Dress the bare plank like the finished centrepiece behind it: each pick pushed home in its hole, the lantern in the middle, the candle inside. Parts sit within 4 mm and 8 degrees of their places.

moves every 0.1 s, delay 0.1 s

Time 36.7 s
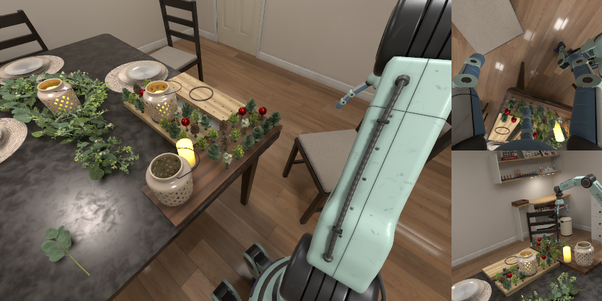C550 R614605386500600501426501432142t500418647i571541647m429541647e563525317 E458550

hold
B501499500
B502495500
B505490500
B507485500
B510480501
B512476501
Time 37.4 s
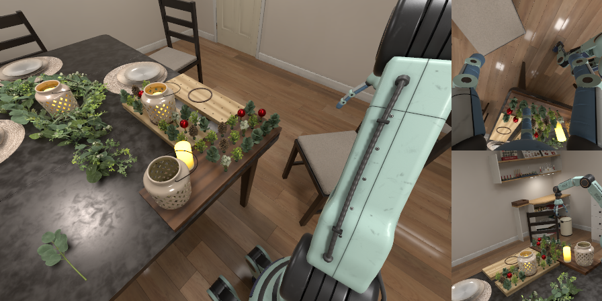C550 R614605386500600501426501432142t500418647i571541647m429541647e564525319 E458550

B513472500
B514469500
B516467501
B517465501
B518464501
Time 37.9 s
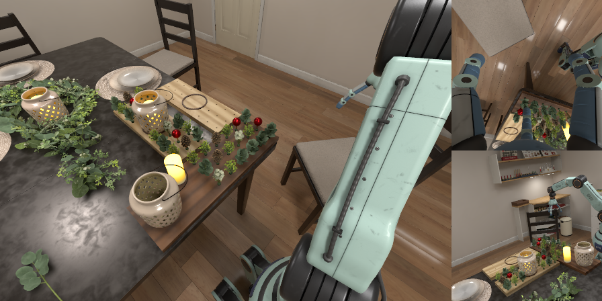C550 R614605386500600501426501432142t500418647i571541647m429541647e564525320 E458550

B518464501
B517463500
B516465500
B516466501
B515469501
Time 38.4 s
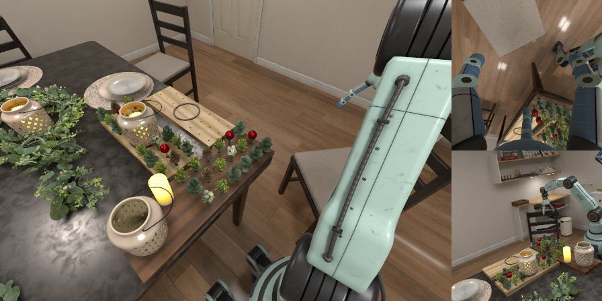C550 R614605386500600501426500432142t500418647i571541647m429541647e564525319 E458550

B514472500
B512476500
B510480501
B508484501
B505489500
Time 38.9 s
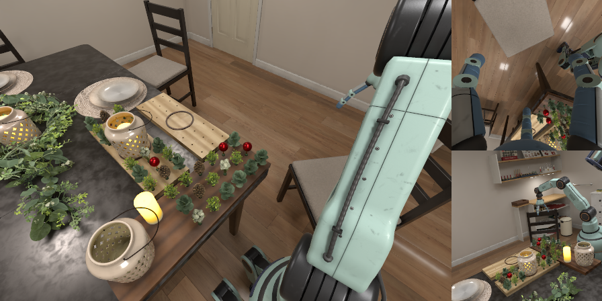C550 R614605386500600501426500432142t500418647i571541647m429541647e564525318 E458550

B502494500
hold
hold
hold
hold
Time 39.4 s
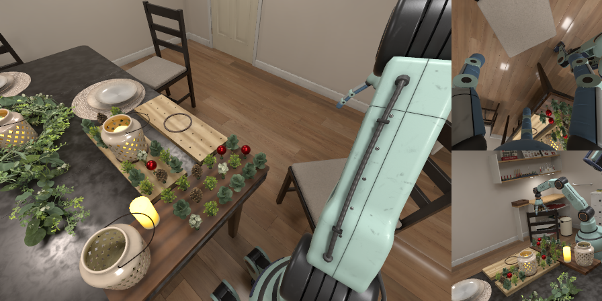C550 R614605386500600501426501432142t500418647i571541647m429541647e563525317 E458550

hold
R493495496500505500500t500511500i491495500m509495500
R485491491500510500500t500512500i490494500m510494500
R473492485501513500500t500511500i490495500m509495500
R464496481501514500500t500507499i491495499m509495499
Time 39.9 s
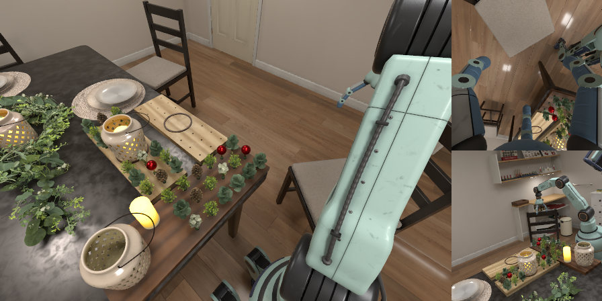C550 R608603382500600502419501442125t500430647i561535647m439535647e558521312 E458550

R457500476500515499500t500506500i491495500m509495500
R454502474500515500500t500505500i491494500m509495500
R453504474500514500500t500506500i490494500m510494500
R454505474500514500500t500507500i490494500m510494500
R453505474500515500500t500508500i490494500m510494500
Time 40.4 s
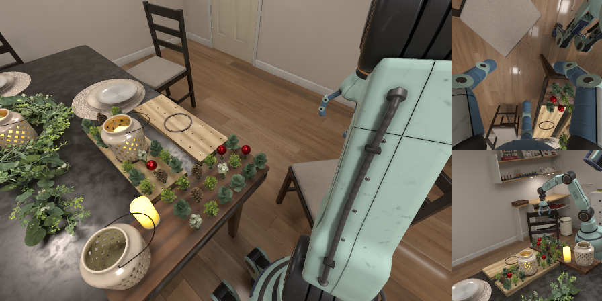C550 R583604368501600503406502467097t500439647i547527647m453527647e542512296 E458550

R453505474500514501500t500508500i490494500m510494500
R453506474501514501500t500508500i490494500m510494500
R454506474501514501500t500508500i489494500m510494500
R454505475500514501500t500508500i489494500m511494500
R453505475500514501500t500511500i495497500m505497500
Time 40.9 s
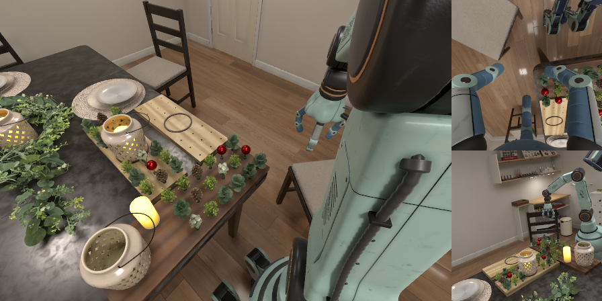C550 R558607353502600504400502494067t500451647i532519647m467519647e532508276 E458550

R454505475500514500500t500512500i495497500m505497500
R453506474500515501500t500512500m503498500
R455505475501514501500t500503500i495497499m505497499
R468503482500510501500t500513496i482490493m519489493
R486501493t500504499i496498499m505498499
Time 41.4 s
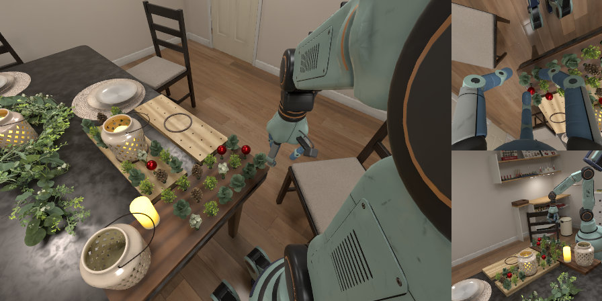C550 R535610340503600504402502519044t500465646i524514646m476514646e533507260 E458550

R497501500t500513496i488493495m513493495
Rt500498502i509505503m491506503
hold
R498500501500501500500
R489505502501506500500
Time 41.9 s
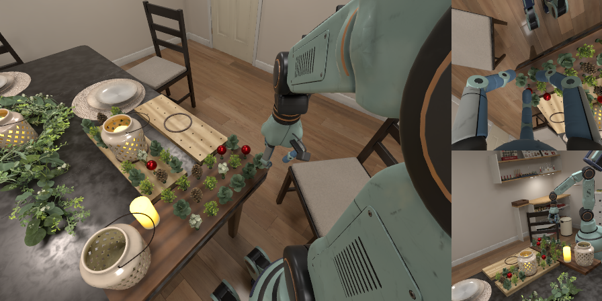C550 R534611339502600504402501520044t500469646i525515646m475515646e533507261 E458550

R479512503501510500500
R467517502501512500500m499500500
R458520499501513501500
R454519493501514501500
R454517487501514501500
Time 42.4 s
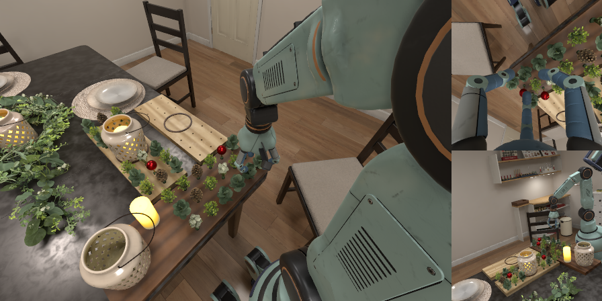C550 R515619338503600505409501542046t500468647i527515646m473516646e535507268 E458550

R455515482501513501500
R456513477501513501500
R458512473501513502500
R460511470501513502500
R463512467501513501500
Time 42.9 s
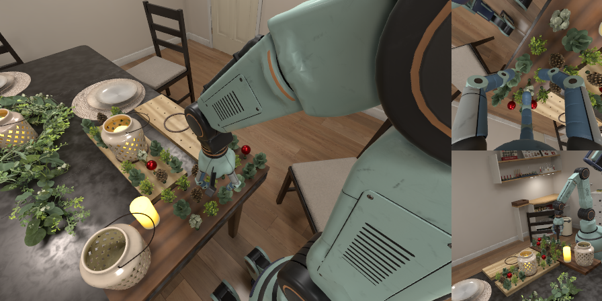C550 R492626325504600506422499563046t500468647i527515646m473516646e535507274 E458550

R466514466501513501500
R473516469501513502500
R480516472500513502500
R488515479500513502500
R494513487500513502500
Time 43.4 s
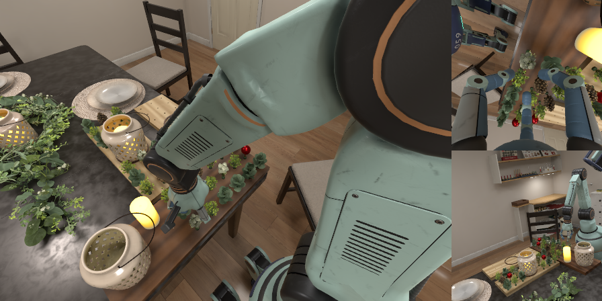C550 R479635309504600507440497580046t500468647i527515646m473516646e529508279 E458550

R497509493500508501500
R498505496
hold
hold
hold
R500512501
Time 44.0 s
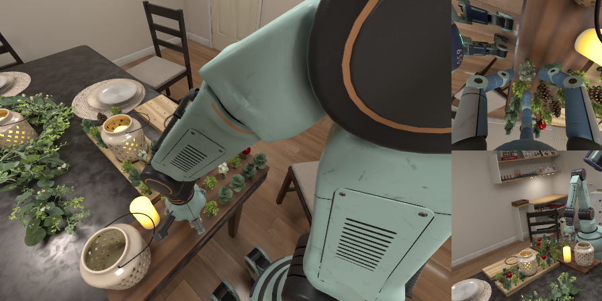C550 R478637307503600507446496584046t500468647i527515646m473516646e527509280 E458550

R500522501
R500522501
R500515500
R500508500
hold
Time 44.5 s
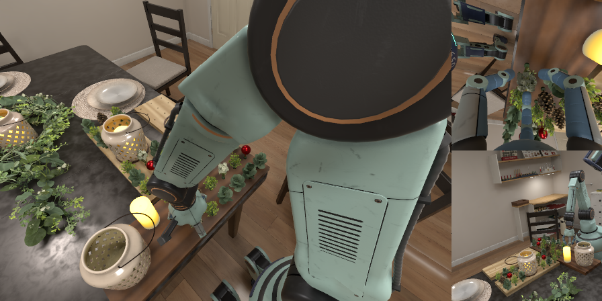C550 R478646308504600507446496584046t500468647i527515646m473516646e520511284 E458550

hold
R500500500t500505500i496498500m504498500
hold
Rt500505500i496498500m504498500
Rt500505500i496498500m504498500
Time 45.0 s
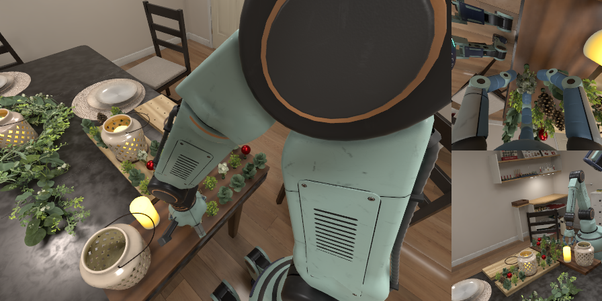C550 R478646308503600507446496584038t500473647i523514646m476514646e520511284 E458550

Rt500505500i496498500m504498500
Rt500501500i496498500m500499500
Rt500504498i495496498m505496498
Rt500509496i489493495m512493495
Rt500512495i487492493m515492493
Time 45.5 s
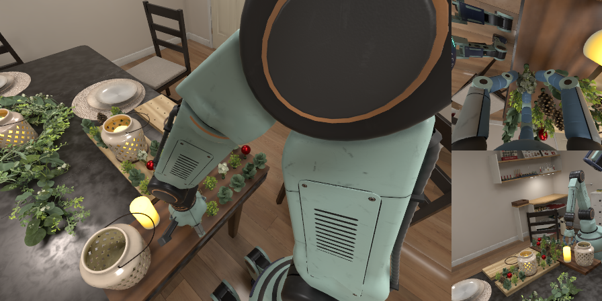C550 R478646308503600507446496584034t500475647i521512647m478513646e520511284 E458550

R500498500
R500496500
R500494500t500512495
R500491500i487492494m514492494
R500488500
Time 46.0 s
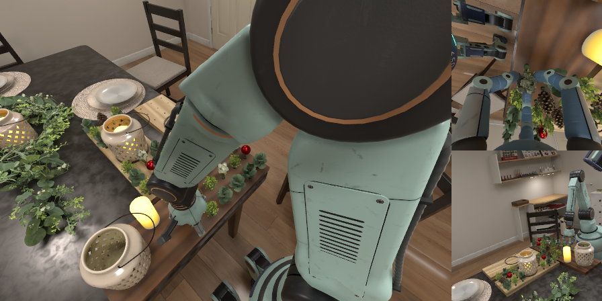C550 R478644308503600507446496584032t500476646i521512646m479513646e522511283 E458550

R500484500i486492493m514492493
R500477502500501500500t500512495m515491493
R499470506500502500500i486491493
R498464516500502500500t500513495
R496462528500502500500
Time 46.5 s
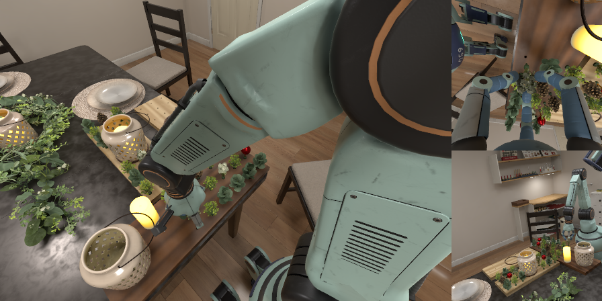C550 R478630311503600507448496585032t500476646i521512646m479512646e532508277 E458550

R494468541500502499500
R493478548500502499500
R493487551500502500500
R493493553501502500500
R493496553501502500500
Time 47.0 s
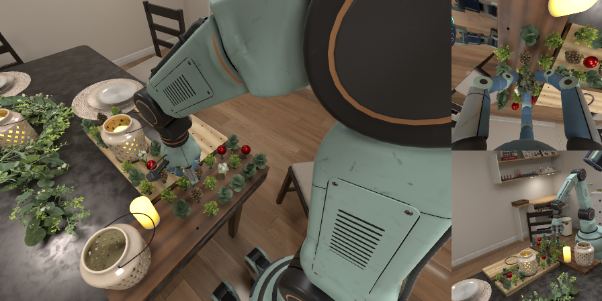C550 R474618336503600506451497587032t500476646i521512646m479512646e526510283 E458550

R492498554501502500500
R492499554501502500500
R492499554501502500500
R492499554501502500500
R493499554501502500500
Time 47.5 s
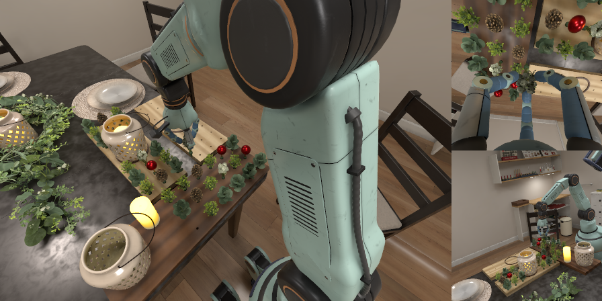C550 R469617366504600506454497589032t500476646i521512646m479512646e515518300 E458550

R493499554501502500500
R492500554501502500500
R492504554501502500500
R493508554501502500500
R493516551501502500500
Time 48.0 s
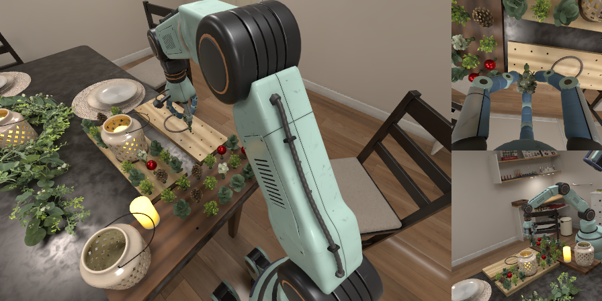C550 R464618395504600505458497591032t500476646i521512646m479512646e506535320 E458550

R493523545501502500500
R495528534
R497530521501502500500
R498526511
R498519505501502501500
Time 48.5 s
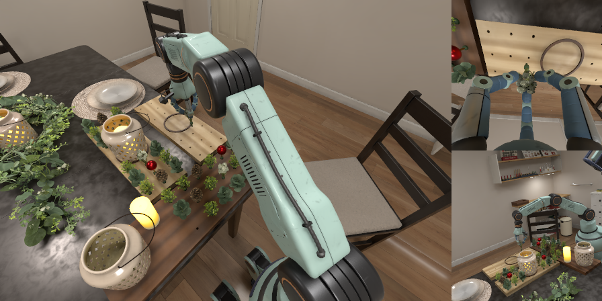C550 R462632411505600505461497592032t500476646i521512646m479512646e501553334 E458550

R499511501
R500507500
hold
hold
hold
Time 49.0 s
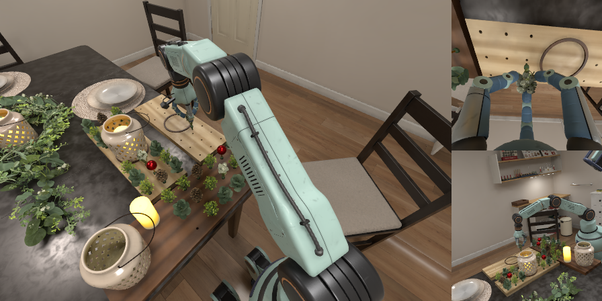C550 R462636412504600506462496592032t500476646i521512646m479512646e501554335 E458550

R500506500499500501500
R500512500498500502500
R500511500
R500507501
R500505501
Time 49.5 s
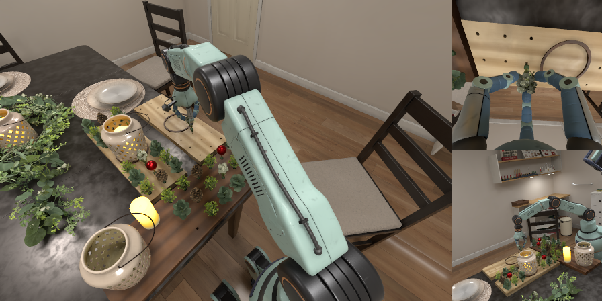C550 R462640412502600504462497592032t500476646i521512646m479512646e501556336 E458550

R501505501
R501505500
R500505500500500501500
R500506500
R500509500
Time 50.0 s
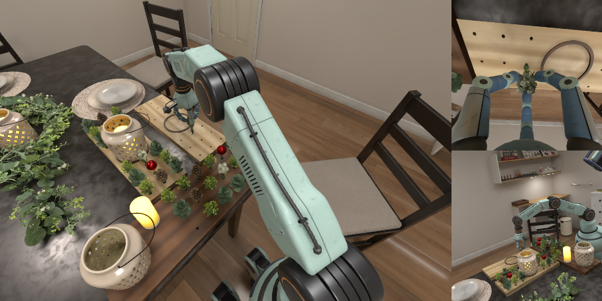C550 R462642412501600504462497592032t500476646i521512646m479512646e501556336 E458550

R500511500
R500511500
R500510500
R500508500
hold
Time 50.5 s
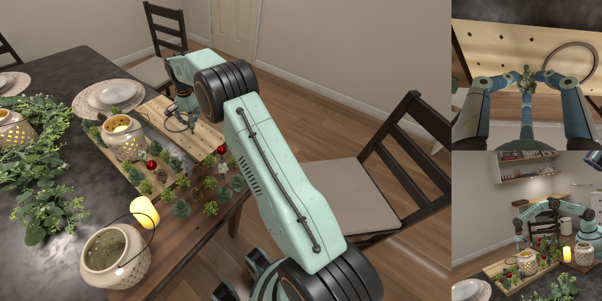C550 R462646412501600504462496592032t500476646i520512646m479513646e501558337 E458550

hold
R500502500t500506498i493495497m507495497
R500500500t500499500i500499500m500499500
R500497500t500498500i502501500m498501500
R500494500t500496500i503502500m497502500
R500486500
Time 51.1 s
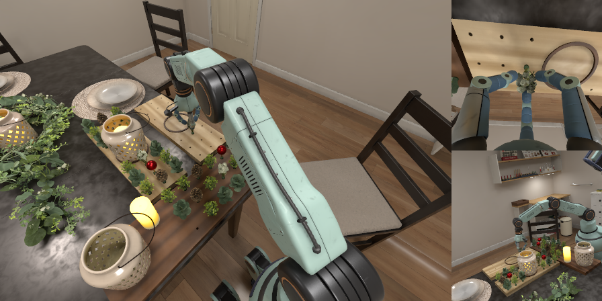C550 R462644412501600504462497592037t500474646i522513646m477514646e501557337 E458550

R501478498i502501500
R509474491500505499500t500498500i502501500
R517475482500509499500t500498500i503501500m498501500
R525482474500511499500t500498500
R530490468500512499500
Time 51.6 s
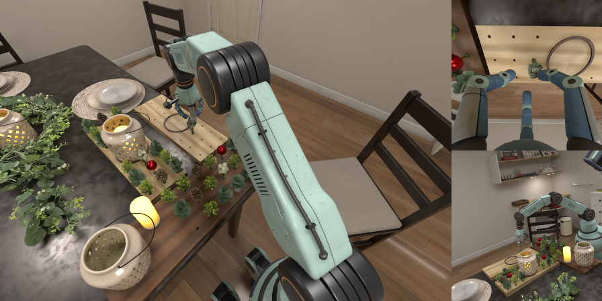C550 R469633405503600504473497596044t500470646i526515646m474515646e506544329 E458550

R531496466500512499500
R532498466500511499500
R532500467499511499500
R531502467499512499500
R528504470500512499500
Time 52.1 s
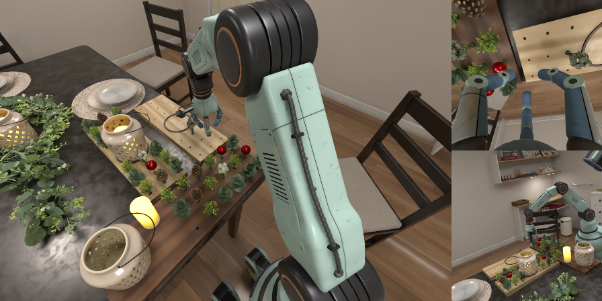C550 R486632387505600504495496600045t500469646i526515646m474515646e514527316 E458550

R525505474500511499500
R519507481500511499500
R511508488500510499500
R505507494499506499500
R502505498499502500500
